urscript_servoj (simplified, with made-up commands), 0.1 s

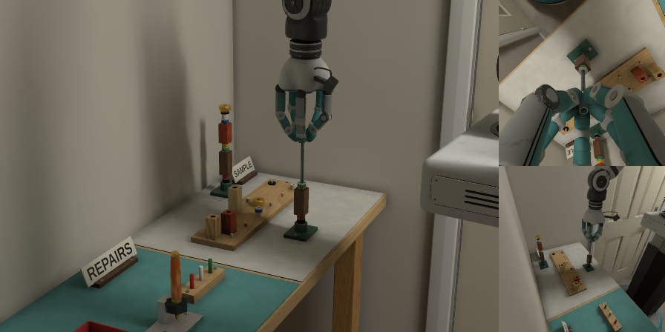R joints 8 18 119 0 43 -12, 510 -63 210, 0 0 -100, 100 6 0, 10, tips 0 -12 147, 13 -3 147, 9 11 147, -8 11 147, -11 -3 146. Torso joints 824. Camera -236 1257 683, 52 -79 -34, -84 -55 0
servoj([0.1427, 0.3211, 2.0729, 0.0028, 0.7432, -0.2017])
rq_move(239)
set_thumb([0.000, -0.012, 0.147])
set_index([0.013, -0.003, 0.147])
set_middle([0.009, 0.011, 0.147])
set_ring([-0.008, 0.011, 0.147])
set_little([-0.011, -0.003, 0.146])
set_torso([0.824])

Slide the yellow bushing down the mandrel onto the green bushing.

servoj([0.1431, 0.3317, 2.0718, 0.0019, 0.7342, -0.2011])
rq_move(255)
set_thumb([0.001, 0.003, 0.139])
set_index([-0.008, 0.003, 0.134])
set_middle([-0.005, -0.007, 0.133])
set_ring([0.007, -0.006, 0.133])
set_little([0.006, 0.002, 0.135])
